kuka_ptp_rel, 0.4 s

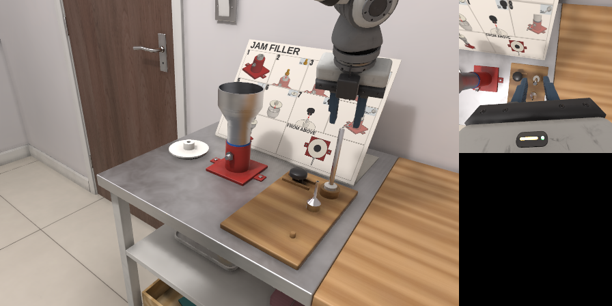R joints -3 53 57 19 55 126, 817 105 1033, 25 28 -93, 75 -66 0, 32. Torso joints 555. Camera 455 -395 1241, 24 86 -45, 97 -25 3

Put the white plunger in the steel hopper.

PTP_REL {A1 -0.08, A2 1.26, A3 2.23, A4 0.74, A5 -3.48, A6 -0.85}
